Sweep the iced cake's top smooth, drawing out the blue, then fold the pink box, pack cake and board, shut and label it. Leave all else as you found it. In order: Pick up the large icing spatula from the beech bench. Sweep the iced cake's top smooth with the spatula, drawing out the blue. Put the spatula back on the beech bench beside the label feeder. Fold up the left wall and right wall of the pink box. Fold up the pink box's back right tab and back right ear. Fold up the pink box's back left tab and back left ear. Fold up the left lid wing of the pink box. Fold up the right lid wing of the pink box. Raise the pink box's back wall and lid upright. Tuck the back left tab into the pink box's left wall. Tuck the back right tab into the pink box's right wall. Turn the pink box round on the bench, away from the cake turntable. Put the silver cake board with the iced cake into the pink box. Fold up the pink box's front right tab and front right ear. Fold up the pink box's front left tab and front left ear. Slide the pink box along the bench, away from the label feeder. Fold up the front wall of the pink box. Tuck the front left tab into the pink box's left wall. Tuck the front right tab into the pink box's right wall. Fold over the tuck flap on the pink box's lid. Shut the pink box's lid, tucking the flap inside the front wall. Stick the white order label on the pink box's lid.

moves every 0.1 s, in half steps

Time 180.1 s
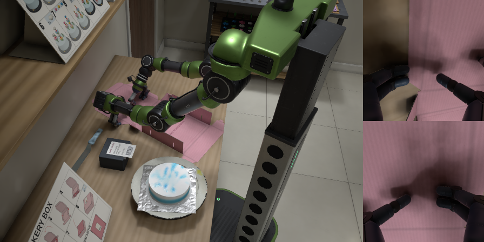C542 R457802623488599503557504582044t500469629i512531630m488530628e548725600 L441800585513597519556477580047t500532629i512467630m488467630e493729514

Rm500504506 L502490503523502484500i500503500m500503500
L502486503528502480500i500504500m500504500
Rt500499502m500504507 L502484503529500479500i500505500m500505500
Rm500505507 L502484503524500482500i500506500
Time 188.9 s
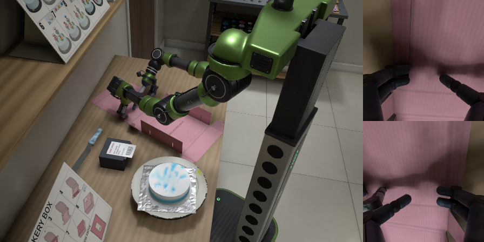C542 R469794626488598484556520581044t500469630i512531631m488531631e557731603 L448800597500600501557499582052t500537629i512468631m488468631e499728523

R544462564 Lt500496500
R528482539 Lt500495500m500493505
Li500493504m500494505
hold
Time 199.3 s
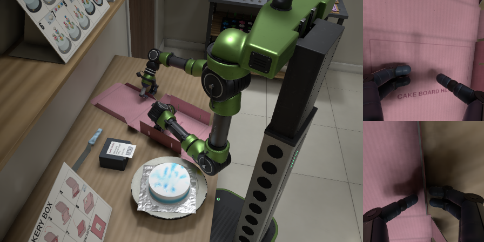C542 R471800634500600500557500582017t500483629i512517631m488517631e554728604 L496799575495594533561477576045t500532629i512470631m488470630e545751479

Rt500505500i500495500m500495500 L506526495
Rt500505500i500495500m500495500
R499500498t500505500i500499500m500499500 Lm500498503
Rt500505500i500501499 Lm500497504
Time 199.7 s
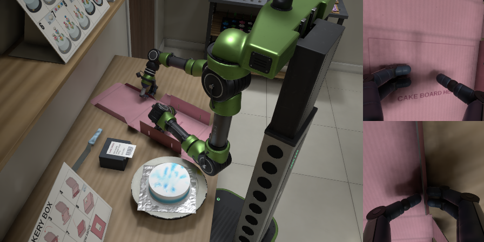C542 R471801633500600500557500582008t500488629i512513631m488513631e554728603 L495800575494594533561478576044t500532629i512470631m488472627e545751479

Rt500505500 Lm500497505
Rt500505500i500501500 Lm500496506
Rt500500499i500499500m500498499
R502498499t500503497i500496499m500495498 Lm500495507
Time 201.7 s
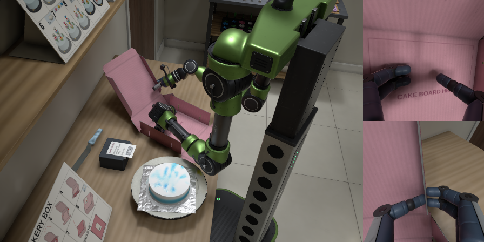C542 R482774626437563544557500582000t500497626i512512630m488511631e600751575 L496799575494595532561479576045t500532629i512470631m488470631e545751479

R545474460528498542500 Lm500492506
R548478458528500542500
R550482456528500542500
R552488455529500540500
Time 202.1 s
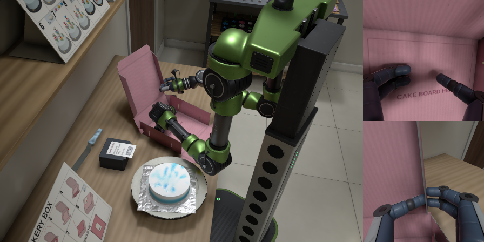C542 R489769620424538553557500582000t500497626i512512630m488512631e616751566 L496799575493595532561479576045t500532629i512470631m488469631e545751479

R552492455529500540500
R551498458528500539500t500506496i500489494m500487491
R548502460527500537500
R543506464523500532500 Lm500493505
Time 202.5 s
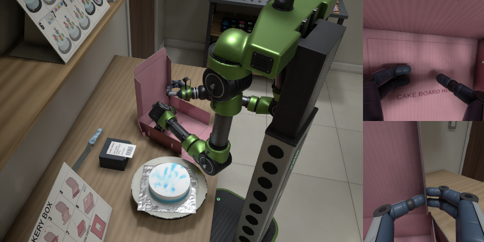C542 R498768614419511557557500582000t500497626i512512630m488512631e629748561 L496799575493595532561479576045t500532629i512470631m488469631e545751479

R537508469520500528500
R530508476513500518500
R520508480
R512506486 Lm500494505
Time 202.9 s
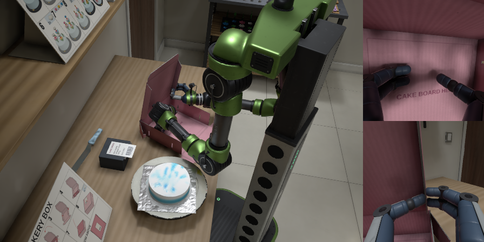C542 R502768611418499558558500582000t500497627i512512629m488511631e633746559 L496799575494595532561479576045t500532629i512470631m488469631e545751479

hold
hold
hold
L504486495507500510500
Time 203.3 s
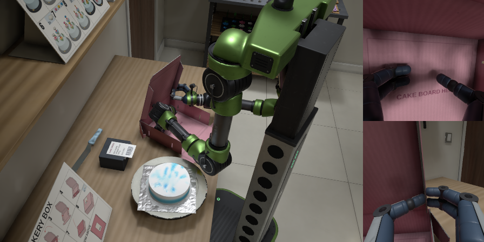C542 R503768611418499558558500582000t500497627i512511629m488511631e634746559 L496799575493595532561479576045t500532629i512470631m488469631e545751479

L505452489510498520500
L494418477513496528500
Ri500492496 L477396465512494531500m500502499
L461398447511492532500m500505496
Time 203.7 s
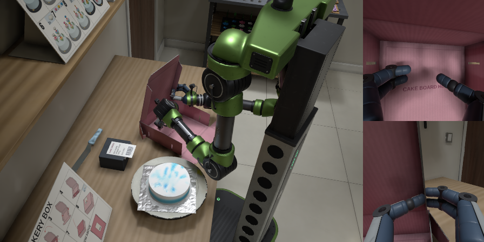C542 R503768610418499557557500582000t500496627i512510629m488510630e634746559 L494786571478590537562484576047t500532629i512470631m488464635e550751473

L448412432509492533500m500506495
L437442417508492531500m500504497
L430474410506492533500
L424514426506492533500
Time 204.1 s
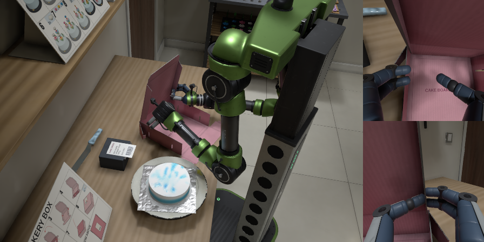C542 R503768610418499557557500582000t500496627i512510629m488510630e634746559 L483777558461583540561491579045t500532629i512470631m488469631e558749468

L423548452506492533500
L429580487506492533500
L438592513507492530500t500496500i500504500m500504500
L460572519505494524500t500495500i500505500m500505500
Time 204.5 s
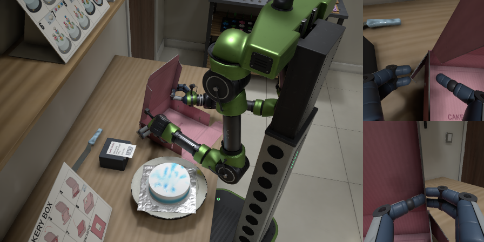C542 R503768610418499557557500582000t500496627i512510629m488510630e634746559 L471789556445573541559499581042t500530629i512471631m488471631e561749468

L482540516i500505500m500505500
L497514510t500495500i500505500m500499500
L502504506t500495500i500505500
L504500505t500495500i500505500
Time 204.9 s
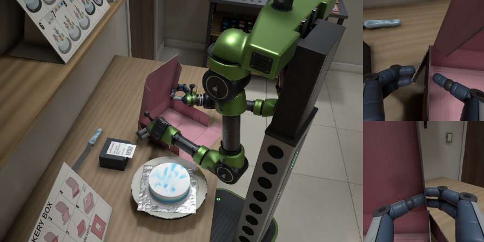C542 R503768610418499557557500582000t500496627i512510629m488510630e634746559 L469792557442571541558500581033t500524629i512477631m488471631e560749468

L505500504t500495500i500505500
L505500504t500495500i500505500
L505500504t500495500i500505500
L504500505t500495500i500505500
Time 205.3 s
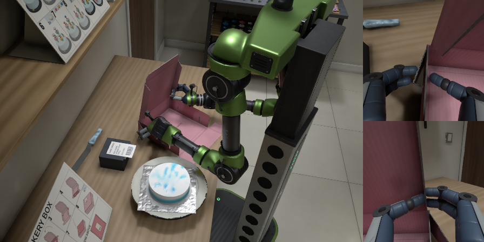C542 R503768610418499557557500582000t500496627i512510629m488510630e634746559 L470792558442571541558500581025t500518629i512482631m488471631e560749468

L504500505t500495500i500505500
L504498505t500495500i500505500
L505498504t500495500i500505500
L505498504t500495501i500499500
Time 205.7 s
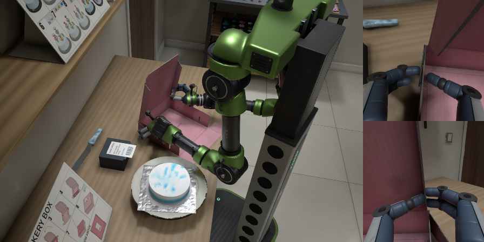C542 R503768610418499557557500582000t500496627i512510629m488510630e634746559 L470792559442571541558500582017t500512629i512487631m488471631e560749468

L505500504t500495501
L504500505t500495500
L504500505i500501500m500501500
Lt500498498i500504499m500503499
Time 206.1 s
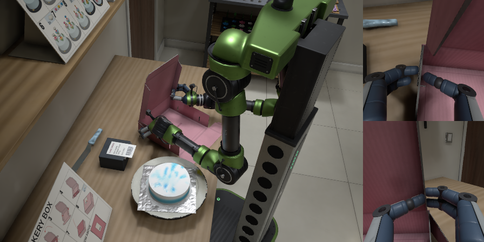C542 R503768610418499557557500582000t500496627i512510629m488510630e634746559 L471792560442571541558500582013t500507630i512484631m488471631e559749467

L504500502t500497496i500507497m500505498
Lt500494494i500509495m500507497
Lm500506498
Lt500495498i500510496m500505499
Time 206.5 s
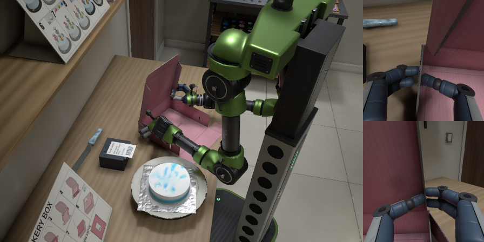C542 R503768610418499557557500582000t500496627i512510629m488510630e634746559 L471792560442571541558500582004t500503625i512486630m488478628e559749467

hold
Lm500502500
Lt500496499i500510496m500502500
Rt500504498i500496499m500494497 Lt500496498i500511496m500502500
Rt500501500i500499500m500499500
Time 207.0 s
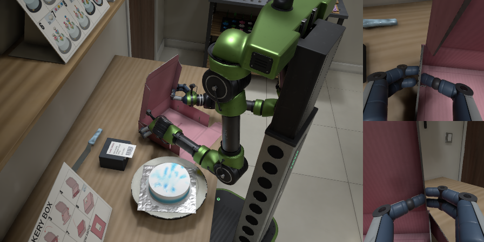C542 R503768610418499557557500582000t500496627i512510630m488510630e634746559 L471792560442570541558500582002t500502626i512486631m488481628e559749467

Rt500498500i500501500m500501500 Lt500495498i500512495m500502500
Rt500497499i500503499m500503499
Rt500496499i500504499m500503499
Rt500489501i500508500m500507500 Li500512495m500501500
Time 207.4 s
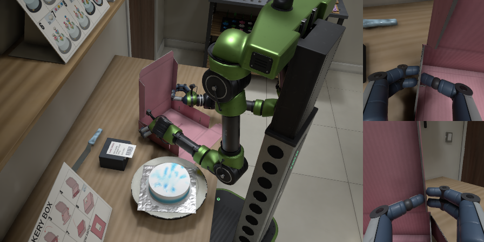C542 R503769610418499557557500582004t500493626i512514629m488513630e634746559 L471792560442571541558500582000t500502627i512487632m488482628e559749467

Rt500489502m500507500 Lt500494497m500501500
Rt500491502i500503501m500504500
Rm500501500
Rt500498501m500499500
Rt500490501i500508500m500508500
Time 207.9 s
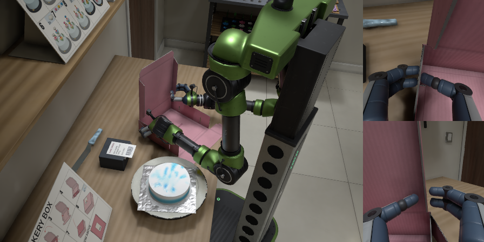C542 R503769610418499557557500582019t500482629i512518630m488518630e634746559 L471792560442571541558500582000t500502627i512486632m488483628e559749467

R500496500t500486501i500512500m500512500
R516496495496500495500
R542498489489500485500
R557504486482500476500
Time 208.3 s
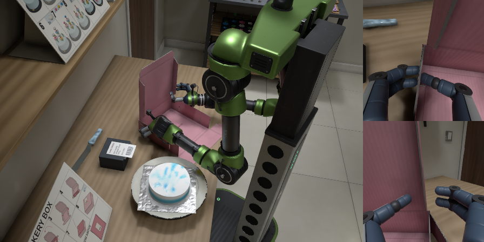C542 R505768610418502557557500582043t500469630i512529630m488529630e637745557 L471792560442571541558500582000t500502627i512486632m488483628e559749467

R550506491478500469500
R536506496475500466500
R527506500474500464500
R526508501475502462500
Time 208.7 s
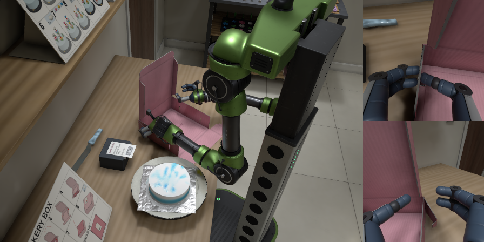C542 R512770608420525555557500582044t500469630i512530630m488530630e642742553 L471792560442571541558500582000t500502627i512486632m488483628e559749467

R524510502475502462500
R522522506475502462500
R512546513474502464500
R500566517474502464500
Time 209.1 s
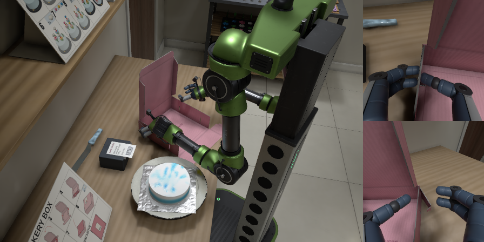C542 R515774609428549550557500582044t500469630i512530630m488530630e640743552 L471792560442571541558500582000t500502627i512487632m488483628e559749467

R484576522474502464500
R472576526478500466500
R466576527483500473500
R469562522488500484500i500495500m500495500
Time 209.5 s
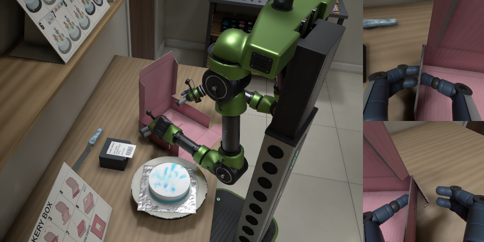C542 R512787613439567543557500582045t500468630i512530630m488530630e629748557 L471792560442571541558500582000t500502627i512487632m488483628e559749467

R479538512
R490516503498500497500 L500500500500500500500
R495504496i500495500m500495500
R498500494i500495500m500495500
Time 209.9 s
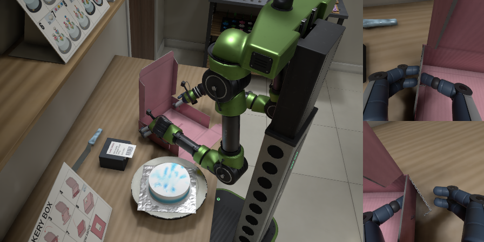C542 R509792614442570541557500582040t500468630i512525630m488525630e625749560 L471792560442571541558500582000t500502627i512487632m488483628e559749467

R498498494i500495500
R498498494i500495500m500495500
R496498495i500495500m500495500
R496500495i500495500
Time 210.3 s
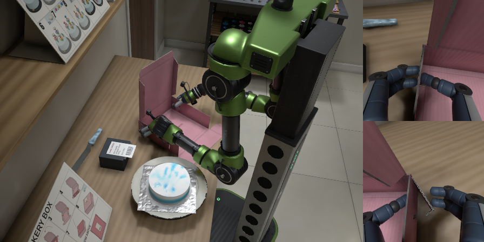C542 R509792613442570541558500582034t500468630i512519630m488519630e625749560 L471792560442571541557500582000t500502627i512487632m488483628e559749467

R496500495i500495500m500495500
R498500494i500495500m500495500
R498498494i500495500
R498498494i500495500m500495500
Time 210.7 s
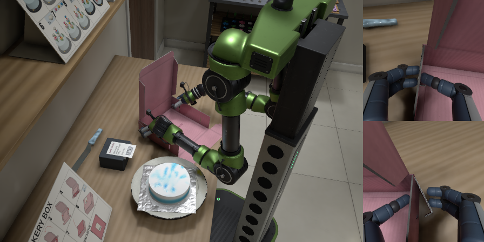C542 R508792613442570541557500582029t500468630i512514630m488514630e625749560 L471792560442571541557500582000t500502627i512487632m488483628e559749467

R496498495i500495500m500495500
R496500495i500495500m500495500
R496500495i500495500m500495500
Ri500495500m500495500
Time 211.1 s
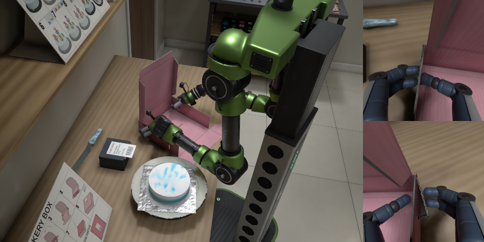C542 R507792612442570541557500582023t500468630i512508630m488509631e625749561 L471792560442571541557500582000t500502627i512487632m488483628e559749467

Ri500496500m500495500
Rt500502499i500500499m500500499
Rt500506498i500499498m500499498
Rt500509496i500497497m500497497
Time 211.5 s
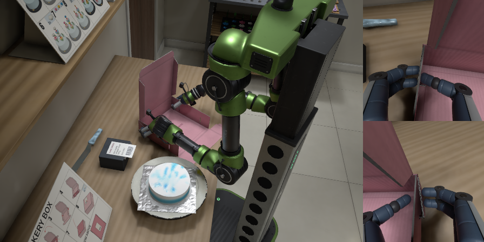C542 R507792612442570541557500582019t500470629i512506630m488507630e625749561 L471792560442571541557500582000t500502627i512486632m488483628e559749467

Rt500511496i500494497m500494497
hold
Rt500506498i500494498m500495498
Rt500504499i500494498m500495499 Li500513494m500501500
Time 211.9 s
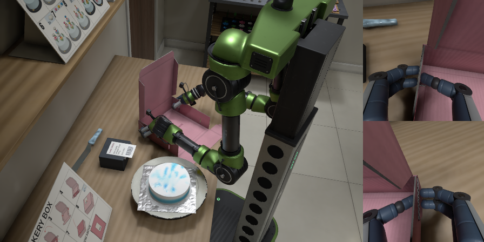C542 R507792612442570541557500582004t500481625i512502628m488502627e625749561 L471792560442571541557500582000t500501627i512486632m488483628e559749467

R500498497t500503500
Rt500503500i500494498m500496499
Rt500503500i500493498m500495499
Rt500504499i500493497m500495498
Ri500492497
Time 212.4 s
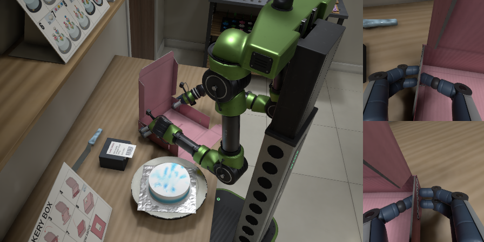C542 R507792612442570541558500582001t500482626i512500629m488499629e625749561 L471792560442571541557500582000t500501627i512486632m488483628e559749467

Rt500505498m500495497
hold
Ri500493496
Rm500495497
R499500498
R497500502500498500500 L502500503500500500500
R494498512500496500500 L501498509500498500500
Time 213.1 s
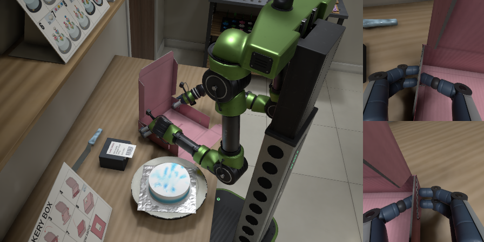C542 R507792612442570541557500582000t500482626i512500630m488499629e625749561 L471792560442571540557500582000t500501627i512486632m488483628e559749467

R487498527500492500500 L504498519500492500500t500494496i500514493m500500501
R480498544500488500500 L505498531500488500500
R472498560499482498500 L506498543500484500500
R467498573499478498500 L508498551500480500500
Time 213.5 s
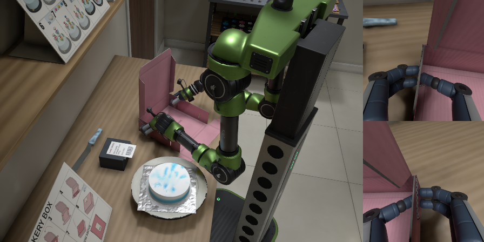C542 R504792619439570536551500586000t500482626i512500630m488499629e618750563 L471792565439571536551500586000t500501627i512486632m488483629e557749467

R461498583500474500500 L509500560498476501500m500501499
R457498590500474500500 L512500568498474501500
R455498594500472500500 L513498572501474502500
R456498596500472500500 L515498575501474502500
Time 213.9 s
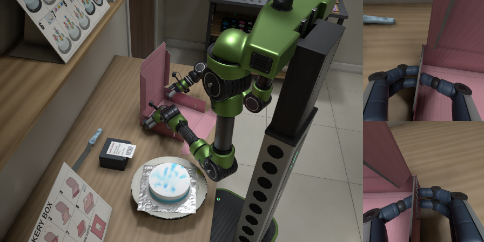C542 R496792634434570527538500593000t500482627i512500630m488499629e604751574 L472792575434571526537501593000t500501627i512486632m488483629e550751471

R458498589500472500500 L516498573501474502500
R464498583500474500500 L518498569500476500500
R467498571500476500500 L516498560502478499500
R473498559499480498500 L515498551502482499500
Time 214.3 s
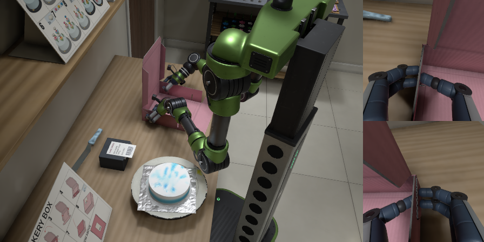C542 R490792648431570517524500597000t500482627i512500630m488499629e591748589 L475792586431571516524501597000t500501627i512486632m488483629e544751480

R479498542499486498500 L511498539501486502500
R486500528502490499500 L508500529
R492500513 L506500515500496500500i500515492
R498500504t500505498i500494496 Lt500495496i500512493m500500501
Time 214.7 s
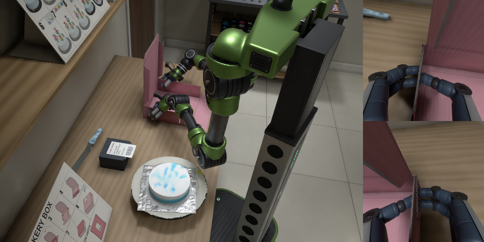C542 R487792653430570513518500598000t500482627i512500630m488499629e585745597 L476792591430571513518500598000t500501627i512486632m488483629e542751485

Rt500502499i500498499m500498499 Lt500498499i500505498m500500501
Rt500499500i500501500m500501500 Lt500501500i500499500m500499500
Rt500498500i500502500m500502500 Lt500502500i500498500m500498499
Rt500497500i500503500m500504500 Lt500504500i500498500m500497499
Rt500496500i500504500m500505500 Lt500505500i500497500m500496500
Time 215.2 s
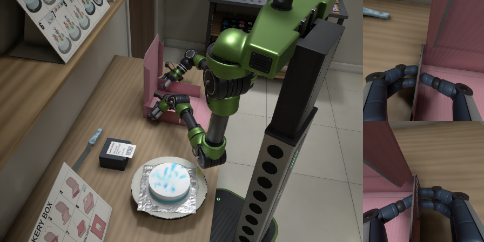C542 R487792653430570513518500598004t500480627i512502630m488501629e585745597 L476792591431571513518500598004t500503627i512483633m488481629e542751485

R500498497500500500500t500494501i500513500m500513501 Lt500514502i500496499m500494501
Rt500496502i500515500m500515501 Lt500513502i500497498m500496501
Rt500500502m500512501 Li500500498m500499501
Rt500503502i500507501m500507501 Lt500505501i500502499m500503501
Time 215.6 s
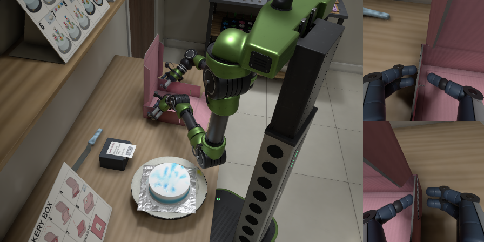C542 R487792653430570513518500598022t500475628i512515630m488514630e585745597 L476792591431571513519500598021t500516629i512480631m488476630e542751485

Rt500505501 Lm500505501
R500498500t500505501 Lm500506501
Rt500504500 Li500501500
hold
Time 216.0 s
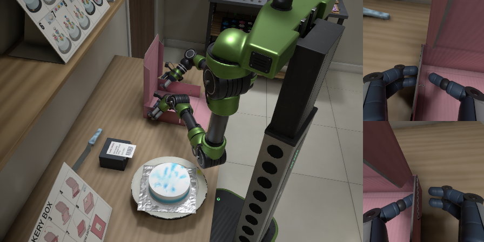C542 R487792653430570513518500598019t500481630i512517631m488517630e585745597 L476792591431571513519500598019t500518629i512482631m488482631e542751485

R503496498t500497500i500504500m500504500 L502498499t500504500i500497500m500497500
R516484495t500488500i500512500m500513500 L515484497t500512500i500488500m500488500
R534466493t500480508i500520508m500521508 L531466492t500520507i500480507m500480507
R553440488495504496500t500476516i500520515m500521515 L548444488502508496500t500524516i500475516m500475516
